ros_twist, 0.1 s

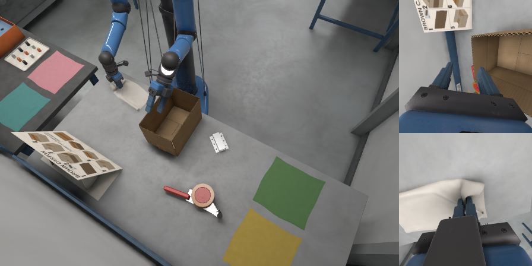R 367 -115 18, 4 -1 -100, -19 -98 0, 9. L 505 318 293, 76 0 -65, -62 26 -74, 58. Base. Camera 864 823 1239, -34 -26 -90, -52 85 -5

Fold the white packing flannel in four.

right_twist: {linear: {x: -0.003, y: -0.004, z: -0.001}, angular: {x: 0.00, y: 0.00, z: 0.00}}
right_gripper: {position: 0.024}
left_twist: {linear: {x: 0.000, y: 0.000, z: 0.000}, angular: {x: 0.00, y: 0.00, z: 0.00}}
left_gripper: {position: 0.058}
cmd_vel: {linear: {x: 0.000, y: 0.000}, angular: {z: 0.00}}
